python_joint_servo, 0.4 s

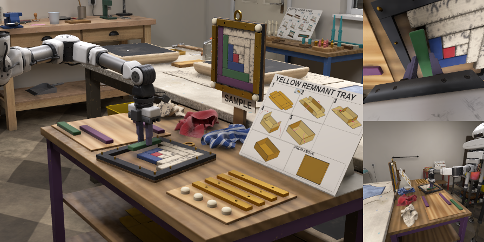R joints -33 93 98 109 91 81 92, 681 -174 51, 1 0 -100, 19 -98 0, 31. Torso joints 636. Base. Camera -234 -1726 642, 54 79 -28, 83 -57 0
arm.servo_j([-0.568, 1.617, 1.712, 1.907, 1.583, 1.421, 1.610])
arm.gripper.move(0.031)
torso.move(0.636)
base.move(0.000, 0.000, 0.000)

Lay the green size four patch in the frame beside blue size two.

arm.servo_j([-0.563, 1.604, 1.730, 1.899, 1.600, 1.407, 1.610])
arm.gripper.move(0.000)
